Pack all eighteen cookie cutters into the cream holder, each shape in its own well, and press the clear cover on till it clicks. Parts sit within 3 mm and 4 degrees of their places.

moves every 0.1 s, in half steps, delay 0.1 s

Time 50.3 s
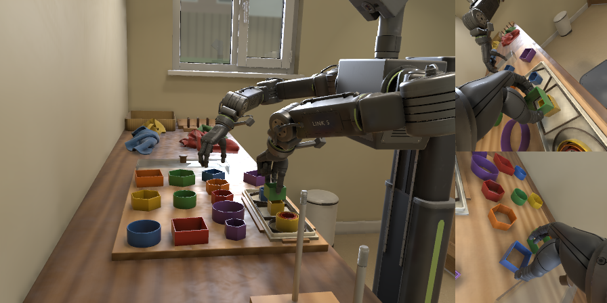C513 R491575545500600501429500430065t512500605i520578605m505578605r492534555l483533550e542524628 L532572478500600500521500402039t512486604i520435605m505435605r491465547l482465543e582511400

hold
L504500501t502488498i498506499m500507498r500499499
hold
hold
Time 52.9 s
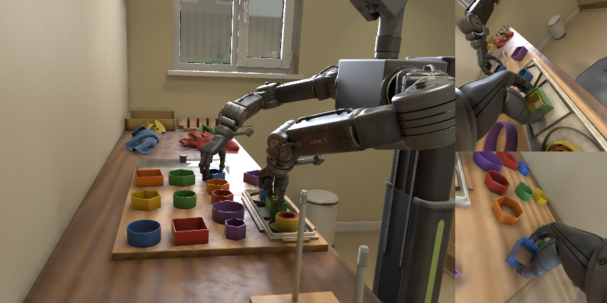C513 R491583544500600500430500429048t513508605i520569605m505569605r492534554l482533549e542528627 L533581478501600501516501401039t512487604i520435606m506435605r492464547l482465543e580515401

R502478500r500500498l500500498 L502500500t500502500i500498500m500498500
R502458500i499493500r500500498 L502490500t500502500i500497500m500498500e498488500
R505442497500498500500r500500498l501501498 L502478500t500506500i500494500m500494500r500501501l500500501
R516442479500490500500 L502460500t500505500l500501503
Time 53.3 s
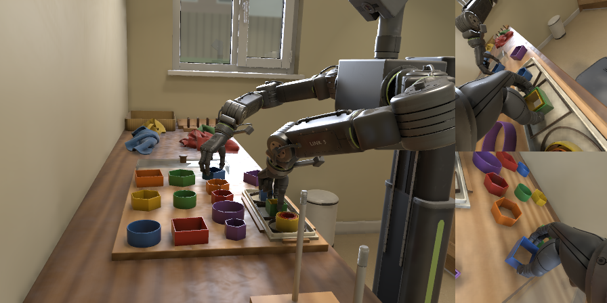C513 R491580544500600500430500429048t513508605i520568606m506568605r492533551l482533546e542527627 L533582478501600501516501401044t512489604i520433606m506433605r492464547l482465543e580515401

R532454455500480500500r500500498l500500498 L500448498500498500500r500502505
R551464424500468500500e466488464 L487450480500490500500r500501504l501502503
R565472401500460500500 L470460457500480500500t500502500i500498500m500498500l501501503
R575478385500456500500r499501499l500501499 L446474428500470500500r500500502
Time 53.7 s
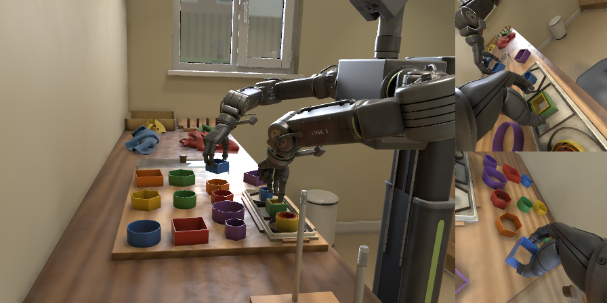C513 R495573539500600500436500423048t513508605i520568606m505568605r492533549l482533544e540524625 L533575478501600501518501402054t512494605i520428606m506428605r492466551l482466546e582512400

R581482378500454500500 L431484408500464500500
R584486375500452500500 L420492395500460502500r500500502l500500502
R584490375500452500500 L417498390500458502500
R583494377498452500500r500501499l500501499 L422504395498458501500r500500502
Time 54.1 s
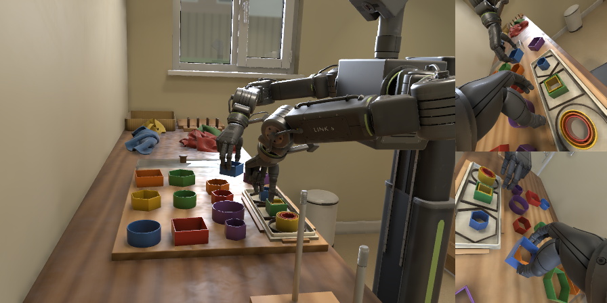C513 R507570520500600500457500410048t513508605i520568606m505568605r491534548l482534543e531525614 L523572465501600501535501406057t512495605i520426606m506426605r492466553l482467549e586511399

R583498377498454500500e456508390 L429510405498458501500e498498500
R583502377498454500500 L445514426498462501500
R583504379498454500500 L458516446498468501500r500500501
R576506388498454500500 L475512469497478503500
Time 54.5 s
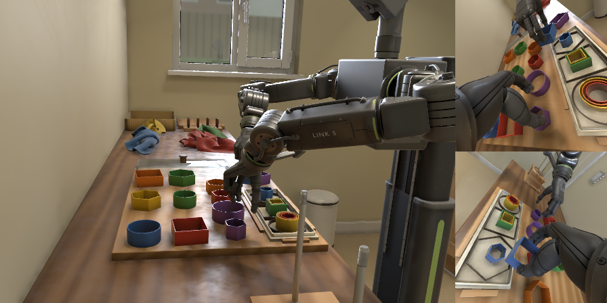C513 R519569500500600500481500402048t513508605i520568606m505568605r492535547l482535543e524526597 L511573449501600501555501417057t512495605i520426606m506426605r492466555l482467550e587512398

R570508398498454500500
R556510419498458500500
R542510443498466500500
R525508467498478500500 L501498502500500500500
